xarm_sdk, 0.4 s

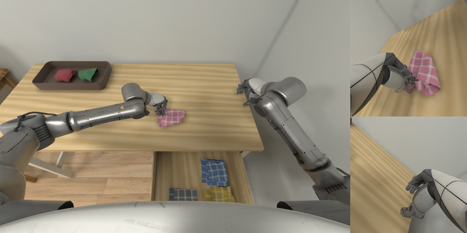R 590 -318 991, 16 2 -99, 98 14 17, 51, tips 13 17 134, 25 84 135, 7 84 135, -11 84 132. L 596 77 865, 1 -1 -100, -61 79 -1, 0, tips 17 -42 135, 26 -56 136, 7 -54 137, -11 -51 131. Base. Head 0 56. Camera 127 -1 1522, 56 0 -83, 0 -100 0
right.set_servo_cartesian([590.4, -318.4, 991.1, 170.4, 0.0, 98.0])
right.set_gripper_position(415)
right.move_thumb(13.1, 17.4, 134.1)
right.move_index(24.7, 84.4, 135.3)
right.move_middle(6.9, 84.0, 135.2)
right.move_ring(-11.3, 84.2, 131.6)
left.set_servo_cartesian([596.2, 77.5, 865.1, -179.3, 0.1, -142.6])
left.set_gripper_position(0)
left.move_thumb(16.9, -41.6, 135.4)
left.move_index(25.5, -55.9, 135.7)
left.move_middle(7.4, -54.5, 136.9)
left.move_ring(-11.1, -51.3, 131.3)
base.move(0.0, 0.0, 0.0)
head.move(0.1, 55.9)

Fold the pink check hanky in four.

right.set_gripper_position(414)
right.move_index(24.8, 83.9, 135.4)
right.move_ring(-11.3, 83.8, 131.6)
left.set_servo_cartesian([596.4, 79.8, 883.6, -179.3, 0.0, -142.6])
left.move_thumb(18.7, -59.8, 128.9)
left.move_index(23.2, -46.6, 131.9)
left.move_middle(5.8, -47.0, 133.2)
left.move_ring(-11.2, -51.7, 131.3)
base.move(0.0, -0.1, 0.0)
